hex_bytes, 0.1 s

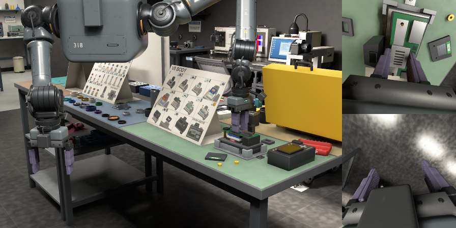R -351 437 1053, 0 100 0, -99 0 15, 94. L 251 426 1394, 1 100 0, -79 0 -61, 35. Base. Camera 1393, 0 26 97, 100 2 0

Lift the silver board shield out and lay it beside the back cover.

8008008008008008000008048047D4800800800FFF800800800
